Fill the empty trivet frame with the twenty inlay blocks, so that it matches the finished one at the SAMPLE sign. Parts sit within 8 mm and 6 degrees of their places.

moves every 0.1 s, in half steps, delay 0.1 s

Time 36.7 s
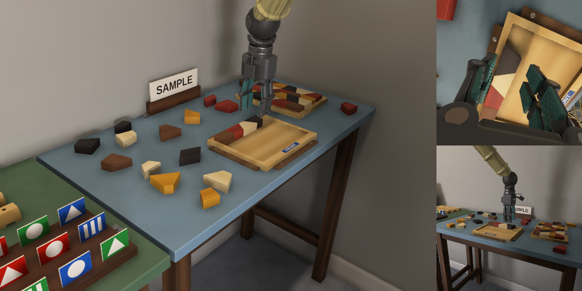C530 R530616514501600501583500445048e561482429

R475486420498428501500e539464475
R471494413498422501500
R471498413500420500500
R473498412500420500500
R473498410498420501500
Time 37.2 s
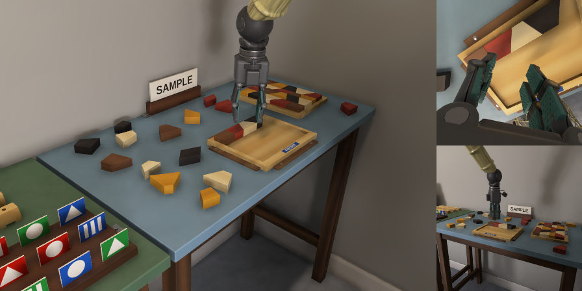C530 R523614492501600501599499512048e570472422

R473498410498420501500
R473498412498420501500
R473498412498420501500
R471498413500420500500
R471500413500422500500
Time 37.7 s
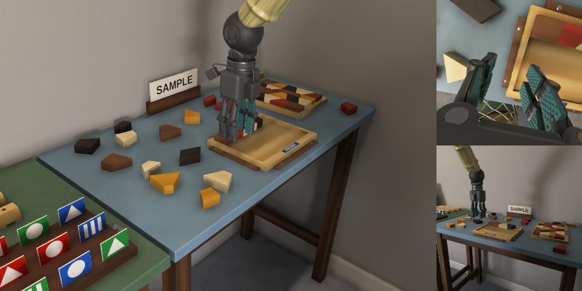C530 R515614468501600501563499578048e579466421

R473500412498420501500e510492507
R473500412498420501500e507494510
R473506412498422501500e502500516
R472512414498422501500
R473518420498426501500
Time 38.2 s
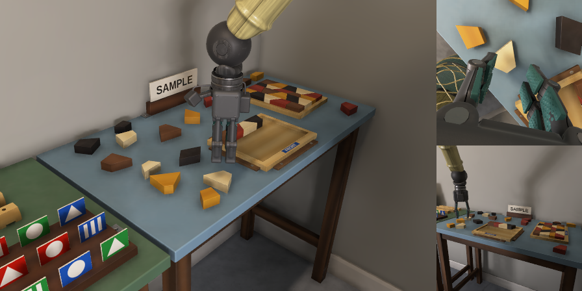C530 R507615444501600501492499600048e581465422

R477522425500432500500
R483522440500446500500
R488518456498462501500
R493510475498478501500
R497504488498490501500
